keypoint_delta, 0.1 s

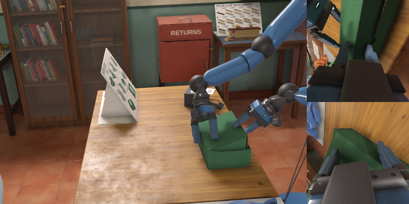R 177 708 1224, 6 78 -62, -55 55 63, 94. L 313 676 1238, -74 66 8, 67 74 5, 42. Base. Camera 788, -2 41 91, 100 4 0

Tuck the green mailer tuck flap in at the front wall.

R499502500498506503502499499 L498501500497496499503502500 B500500500
